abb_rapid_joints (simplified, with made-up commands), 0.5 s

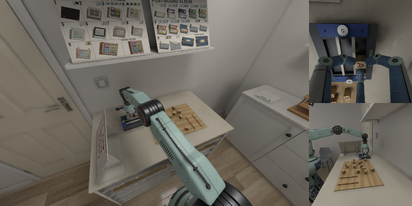R joints -11 67 39 -2 66 41, 695 132 48, 6 0 -100, 87 -50 5, 25, tips 0 -20 132, 18 10 133, -18 10 133. Torso joints 311. Base. Camera 47 177 722, 70 -29 -65, -39 -92 0
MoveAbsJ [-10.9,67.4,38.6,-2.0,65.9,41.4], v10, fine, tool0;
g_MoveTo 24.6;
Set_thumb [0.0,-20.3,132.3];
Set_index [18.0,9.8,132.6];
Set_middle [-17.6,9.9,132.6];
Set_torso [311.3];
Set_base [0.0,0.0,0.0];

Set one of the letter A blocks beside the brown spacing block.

MoveAbsJ [-10.7,71.5,30.9,-1.4,71.2,40.9], v80, fine, tool0;
g_MoveTo 10.1;
Set_thumb [0.0,-16.3,129.3];
Set_index [12.0,5.8,128.6];
Set_middle [-11.6,5.9,128.7];
Set_base [-0.1,0.0,0.0];
